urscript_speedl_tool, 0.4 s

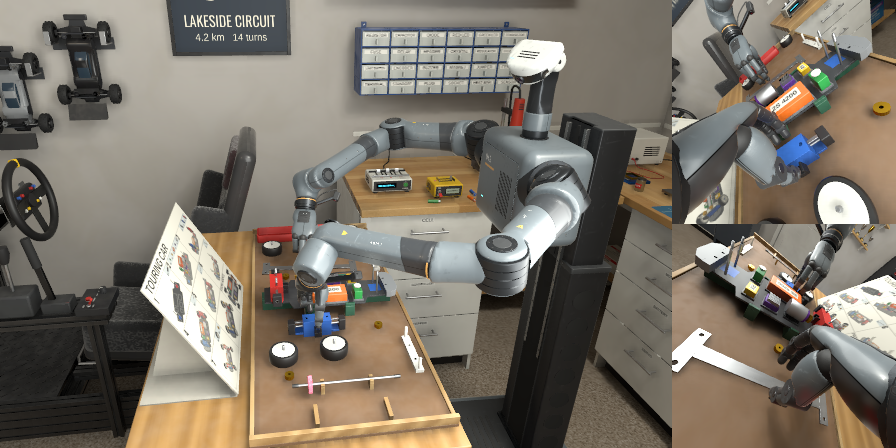R -75 687 1289, 0 100 0, -10 0 -99, 37, tips 17 20 124, 26 73 125, 6 74 125, -13 40 66. L -42 676 982, 0 100 0, 17 0 -98, 46, tips 17 -16 124, 26 -78 125, 6 -78 125, -13 -41 66. Base. Camera 737, 0 41 91, 100 -1 0

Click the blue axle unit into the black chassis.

speedl(in_tool([0.000, 0.000, 0.000, 0.00, 0.00, 0.00]), a=5) # right
rq_move(156) # right
set_thumb([0.000, 0.000, 0.000]) # right
set_index([0.000, 0.000, 0.000]) # right
set_middle([0.000, 0.000, 0.000]) # right
set_ring([0.000, 0.000, 0.000]) # right
speedl(in_tool([0.000, -0.001, 0.007, 0.01, 0.00, 0.00]), a=5) # left
rq_move(142) # left
set_thumb([0.000, -0.007, 0.000]) # left
set_index([-0.001, 0.007, 0.000]) # left
set_middle([0.000, 0.007, 0.000]) # left
set_ring([0.000, 0.000, 0.000]) # left
set_base([0.000, 0.000, 0.000])
